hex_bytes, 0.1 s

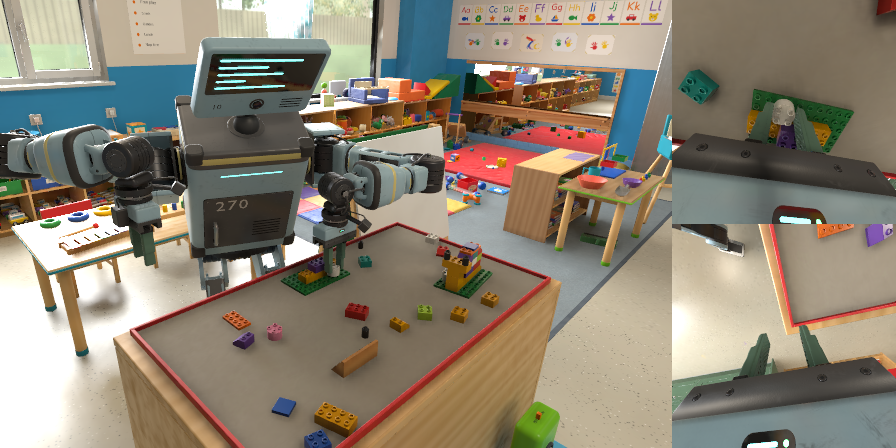R -389 430 850, 0 100 -1, 70 0 -71, 42. L 7 552 1049, 0 100 0, -71 0 -70, 30. Base. Camera 598, 1 38 92, 100 -2 0

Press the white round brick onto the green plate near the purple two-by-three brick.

8008008008008008009D48018038127FF80280EFFE800800800
